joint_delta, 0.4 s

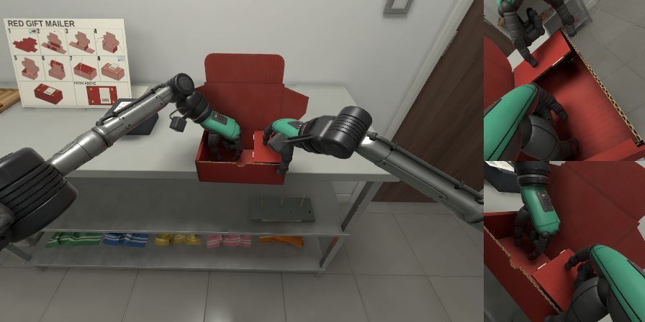R joints 51 45 -51 116 37 -62 43, 530 -76 956, 18 19 -97, 92 31 24, 52, tips 15 1 124, 16 93 125, 6 43 75, -10 41 66, -21 39 59. L joints 74 18 -64 54 95 -75 -65, 588 40 898, 1 0 -100, 2 100 0, 18, tips 15 -24 125, 15 -70 126, 6 -43 75, -10 -40 66, -21 -39 60. Torso joints 265. Base. Head 0 38. Camera 126 0 1323, 72 0 -69, 0 -100 0

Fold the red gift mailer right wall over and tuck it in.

R570447475422588379430500t500500500i500500500m500500500r500500500l500500500 L494491493479494502490499t501499499i500499500m500500500r500500500l500500500 T499 B500500500
